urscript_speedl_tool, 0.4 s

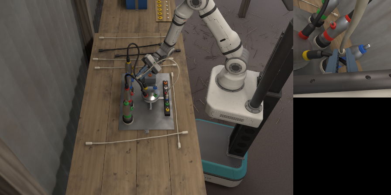R -37 1067 1024, -69 32 -65, -59 -76 26, 14. Base. Camera 2057, 0 77 63, 100 0 0

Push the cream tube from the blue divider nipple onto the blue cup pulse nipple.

speedl(in_tool([0.004, 0.000, -0.005, 0.00, 0.00, 0.00]), a=5)
rq_move(255)
set_base([0.000, 0.000, 0.000])
